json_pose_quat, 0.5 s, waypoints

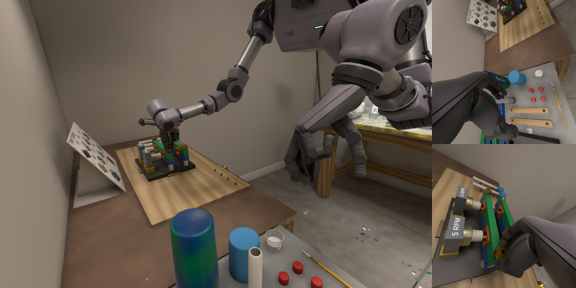R 485 -399 143, 1 -1 -100, -60 -80 0, 25, tips 15 27 124, 22 67 125, 5 66 124, -12 43 55, -28 40 51. L 450 343 298, 4 38 -93, -52 80 30, 65, tips 15 -7 125, 24 -86 125, 5 -87 125, -11 -40 66, -27 -37 60. Base. Camera 772 510 466, -49 -81 -32, -84 53 -5
{"right": {"position": [0.485, -0.399, 0.143], "rotation": [0.002, 0.949, -0.315, 0.004], "gripper": 0.025, "thumb": [0.015, 0.027, 0.124], "index": [0.022, 0.067, 0.125], "middle": [0.005, 0.066, 0.124], "ring": [-0.012, 0.043, 0.055], "little": [-0.028, 0.040, 0.051]}, "left": {"position": [0.450, 0.343, 0.298], "rotation": [0.072, -0.261, 0.946, 0.179], "gripper": 0.065, "thumb": [0.015, -0.007, 0.125], "index": [0.024, -0.086, 0.125], "middle": [0.005, -0.087, 0.125], "ring": [-0.011, -0.040, 0.066], "little": [-0.027, -0.037, 0.060]}, "base": [0.000, 0.000, 0.000]}

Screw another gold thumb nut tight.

{"right": {"rotation": [0.000, 0.994, 0.108, -0.001], "gripper": 0.031, "thumb": [0.016, 0.024, 0.124], "index": [0.022, 0.070, 0.125], "middle": [0.005, 0.069, 0.124], "ring": [-0.012, 0.042, 0.057], "little": [-0.028, 0.039, 0.052]}, "left": {"position": [0.450, 0.343, 0.297], "rotation": [0.071, -0.262, 0.945, 0.183], "thumb": [0.015, -0.007, 0.124], "index": [0.024, -0.086, 0.126], "middle": [0.005, -0.089, 0.125], "ring": [-0.011, -0.040, 0.065]}, "base": [0.000, -0.001, 0.000]}
